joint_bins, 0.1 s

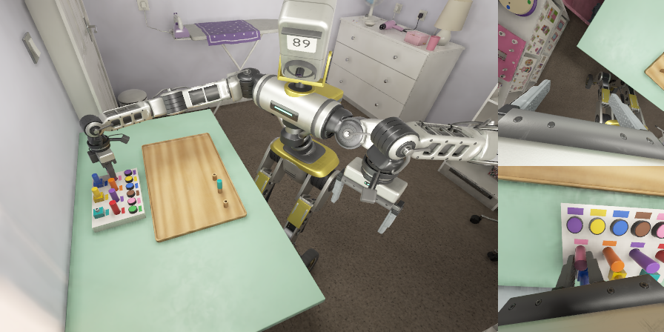R joints 74 35 -58 35 -116 91 1, 583 -418 69, 2 -1 -100, 9 100 0, 20. L joints 20 110 5 120 120 -102 31, 279 374 296, 0 0 -100, 0 -100 0, 110. Torso joints 339. Base. Camera 742 462 781, -54 -52 -67, -71 70 3

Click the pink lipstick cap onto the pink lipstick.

130 132 128 137 129 134 132 0 131 127 126 129 128 127 128 255 128 128 128 128
